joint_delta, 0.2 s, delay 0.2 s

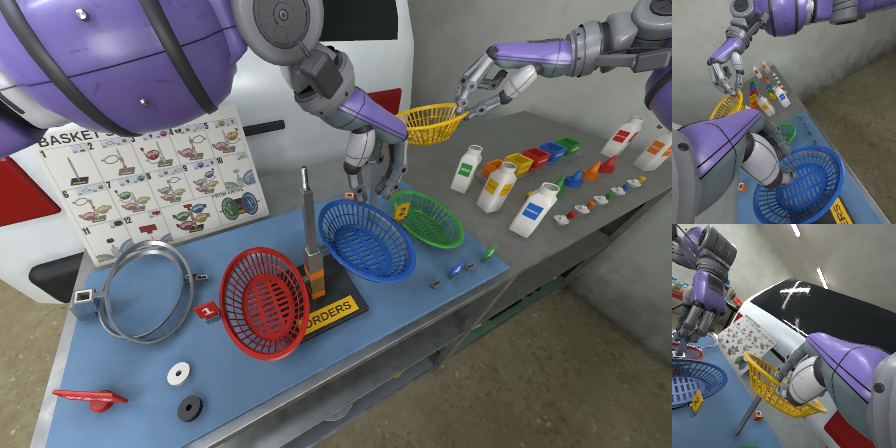R joints 109 68 -58 73 131 -68 -49, 578 -324 1114, 22 43 -88, 55 69 47, 0, tips 15 41 123, 24 54 125, 2 53 124, -11 43 55. L joints 128 17 -82 95 99 -64 9, 454 -123 1061, -9 0 -100, -30 95 2, 20, tips 15 -29 124, 24 -65 125, 6 -65 125, -10 -40 66. Torso joints 389. Base. Head -11 44. Camera 180 -16 1272, 71 -14 -69, -19 -98 0

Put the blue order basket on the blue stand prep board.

R500500500500500500499500t503524489i496484493m502488492r500500500 L510570424683326538797501t500500500i500501499m500500500r500500500 B500500500
